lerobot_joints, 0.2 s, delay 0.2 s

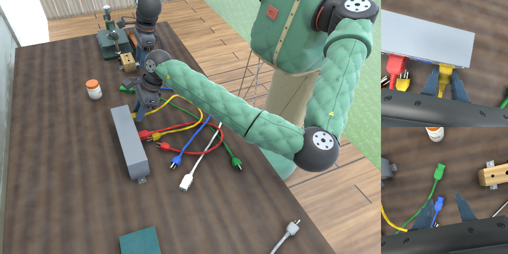R joints 97 46 -92 119 80 -88 83, 716 -152 123, 25 -5 -97, -18 -98 0, 46. L joints 75 33 -76 106 57 -85 58, 830 38 50, 43 -9 -90, -19 -98 0, 25. Torso joints 550. Camera 1037 682 712, -37 -56 -74, -84 54 1
{"right_j1.pos": 96.8, "right_j2.pos": 46.2, "right_j3.pos": -92.4, "right_j4.pos": 118.6, "right_j5.pos": 80.1, "right_j6.pos": -88.0, "right_j7.pos": 83.3, "right_grip.pos": 42, "left_j1.pos": 75.5, "left_j2.pos": 33.2, "left_j3.pos": -75.8, "left_j4.pos": 105.5, "left_j5.pos": 57.1, "left_j6.pos": -84.8, "left_j7.pos": 58.1, "left_grip.pos": 23, "t1.pos": 550.4}

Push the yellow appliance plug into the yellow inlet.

{"right_j1.pos": 96.8, "right_j2.pos": 46.2, "right_j3.pos": -92.4, "right_j4.pos": 118.6, "right_j5.pos": 80.1, "right_j6.pos": -88.0, "right_j7.pos": 83.3, "right_grip.pos": 42, "left_j1.pos": 75.3, "left_j2.pos": 33.5, "left_j3.pos": -75.8, "left_j4.pos": 106.1, "left_j5.pos": 56.0, "left_j6.pos": -84.3, "left_j7.pos": 58.4, "left_grip.pos": 32, "t1.pos": 550.4}
